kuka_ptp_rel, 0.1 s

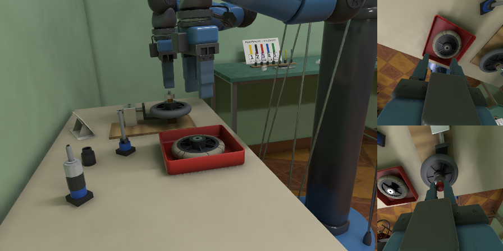R joints -14 8 96 0 -104 29, 472 -122 131, 0 0 -100, -26 -96 1, 20. L joints -12 13 96 0 -108 12, 501 129 164, 0 0 -100, 0 -100 0, 54. Torso joints 785. Base. Camera 754 642 298, -38 -86 -35, -90 42 -6

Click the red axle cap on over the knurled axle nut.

R: PTP_REL {A1 -0.01, A2 0.10, A3 -0.58, A4 0.07, A5 0.48, A6 1.29}
R: GRIP(0.3)
L: PTP_REL {A1 0.05, A2 0.04, A3 -0.09, A4 0.02, A5 0.04, A6 -0.04}
